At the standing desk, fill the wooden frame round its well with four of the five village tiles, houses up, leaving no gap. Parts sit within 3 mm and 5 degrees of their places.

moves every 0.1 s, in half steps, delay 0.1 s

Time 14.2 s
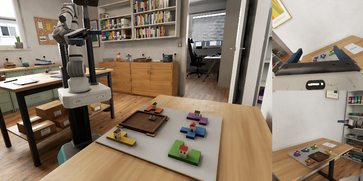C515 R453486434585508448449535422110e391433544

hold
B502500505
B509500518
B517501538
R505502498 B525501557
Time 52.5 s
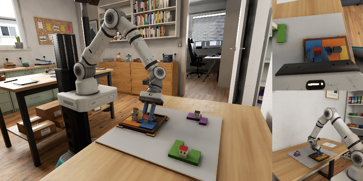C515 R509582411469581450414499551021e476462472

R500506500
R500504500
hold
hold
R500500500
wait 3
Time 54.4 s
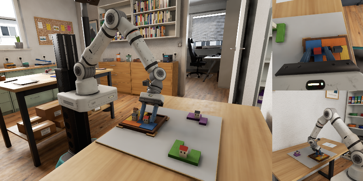C515 R509582412469581449414499551046e475462472

R513460502
R523458487499500501500
R532464467
R542480439497500503500
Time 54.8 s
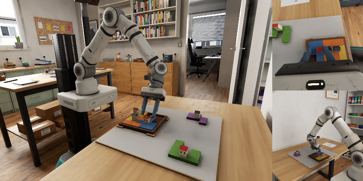C515 R514574409469580449414499551046e474461473

R550490418496500501500
R553496407496500501500
R552496403496500501500
R550498404494500503500
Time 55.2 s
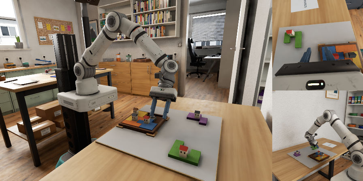C515 R523572393468579448414498551046e480472464

R551500406494500503500
R548498411494500503500
R543498417
R536498431496498501500
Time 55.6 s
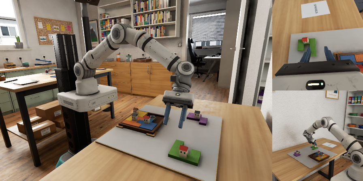C515 R533572374466577446414498552046e486489455

R529498446496498501500
R518498464
R511498479497500500500
hold
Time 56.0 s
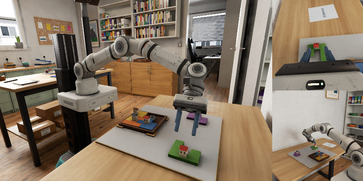C515 R539572364465575444414498551046e489499451

R501500499
hold
hold
hold
R493518490
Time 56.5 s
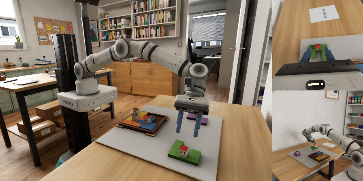C515 R539572363465575444414499551046e489500451

R488536478
R484550474
R484548474
R487538480
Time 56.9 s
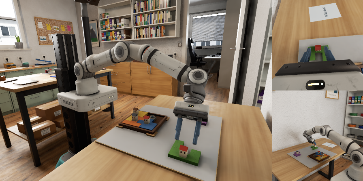C515 R537580359465575444414499551046e488506447

R491528484
R496512493
hold
hold
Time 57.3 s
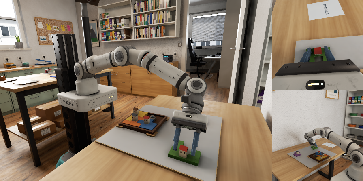C515 R535585356465575444414499551046e488509446

hold
R500500500500500500460
R500500500500500500460
R500500500500500500460
hold
R499500501500500500463
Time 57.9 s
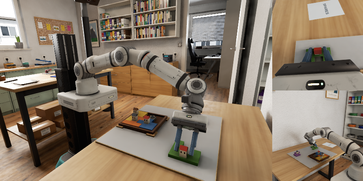C515 R535585356465575444414499551028e488509446

hold
R500498500
hold
hold
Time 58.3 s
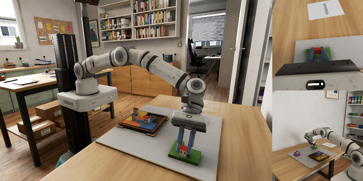C515 R535585356465575444414499551021e488509446

hold
R500492500
R500482500
R499466501500498500500
R499456501500496500500
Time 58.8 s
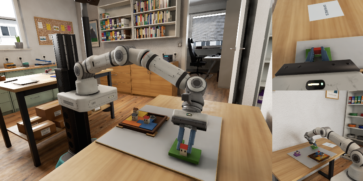C515 R535582356466575443414499551021e488506446

R500452506500490500500
R500460511499482501500
R499472517497474500500
R498486524500468500500
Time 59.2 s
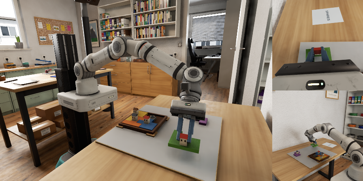C515 R535573358473574439408499540021e485494450

R499494528500464500500
R499494531500462500500
R499496531500462500500
R499496531501462499500
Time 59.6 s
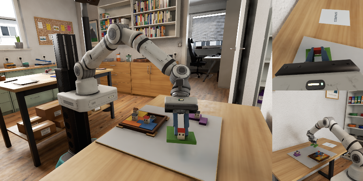C515 R535572364490574434401499513021e479479454

R499496531503462500500
R497494532503462500500
R497496532501462501500
R497498532501460501500
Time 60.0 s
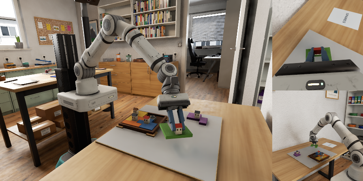C515 R535572371509575435401499485021e473470458

R499496531503462500500
R497496532503462500500
R499496534503462500500
R499496534503462500500
